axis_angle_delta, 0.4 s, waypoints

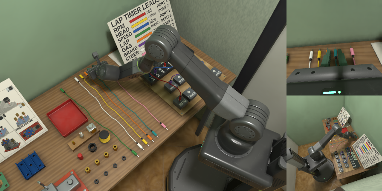R 857 -68 50, 76 -29 -58, -36 -93 0, 20. Base. Camera 235 557 1042, 24 -50 -83, -89 -45 1

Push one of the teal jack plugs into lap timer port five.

position: 0.5 -0.4 -1.7; rotation: 0.01 0.21 0.98 0.5
base: 0.0 0.0 0.0
